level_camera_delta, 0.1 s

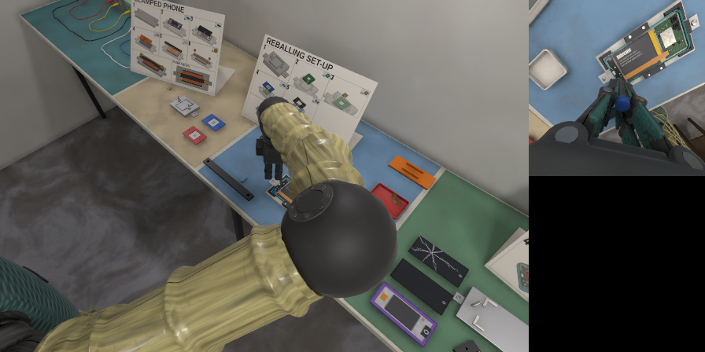R 22 759 558, 0 100 -1, -5 -1 -100, 8. Base. Camera 856, -1 81 58, 100 1 0

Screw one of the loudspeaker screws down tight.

R501500504500519500498 B500500500
